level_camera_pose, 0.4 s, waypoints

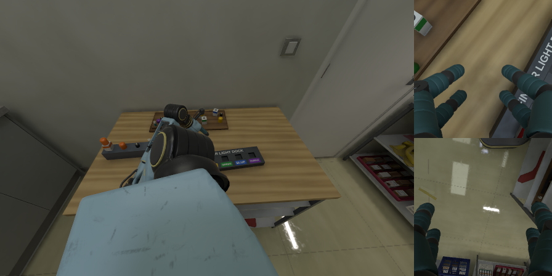R 396 345 -157, 0 100 0, -27 0 96, 112, tips 19 -66 131, 19 66 131, -19 66 131, -19 -66 131. L -31 507 500, 39 85 35, 63 3 -78, 43, tips 19 30 131, 19 -30 131, -19 -29 131, -19 30 131. Base. Head 74 47. Camera 618, 0 73 68, 100 0 0
R599586211500600500473500596112t500500500i500500500m500500500r500500500 L492627375539585535563503422043t500500500i500500500m500500500r500500500 B500500500 E500500

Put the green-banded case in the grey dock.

L494627405518580557594503465044 E499500
